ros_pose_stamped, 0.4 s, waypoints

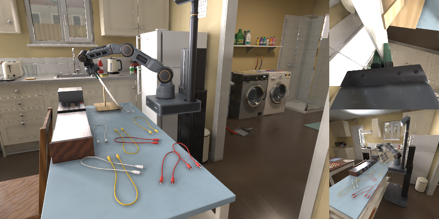R 500 -326 256, -48 -22 -85, 87 2 -49, 3. Base. Camera 650 1390 472, -37 -88 -28, -92 39 1
pose: {position: {x: 0.5002, y: -0.3256, z: 0.2561}, orientation: {x: -0.654, y: -0.705, z: 0.254, w: 0.104}}
gripper: {position: 0.0029}
base: {forward: 0.0000, left: 0.0000, turn_left: 0.000}

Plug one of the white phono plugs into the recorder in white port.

pose: {position: {x: 0.5004, y: -0.3254, z: 0.2504}, orientation: {x: -0.652, y: -0.704, z: 0.259, w: 0.110}}
gripper: {position: 0.0000}
